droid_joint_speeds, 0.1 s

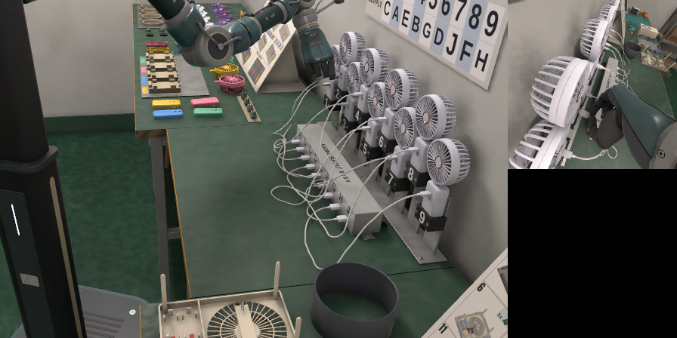R joints 21 30 26 73 -22 -106 124, 403 -625 991, 25 -30 -92, -92 -37 -13, 0, tips 16 39 107, 19 52 109, 7 45 62, -10 44 55, -22 42 51. Torso joints 877. Base. Camera -937 -695 1470, 85 17 -51, 22 -97 4

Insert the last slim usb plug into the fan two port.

[-0.01, 0.01, 0.01, 0.04, 0.00, -0.03, -0.03, 1.00, 0.000, 0.000, 0.000, 0.000, 0.000, 0.000, 0.000, 0.000, 0.000, 0.000, 0.000, 0.000, 0.000, 0.000, 0.000, 0.000, 0.000, 0.000, 0.00]
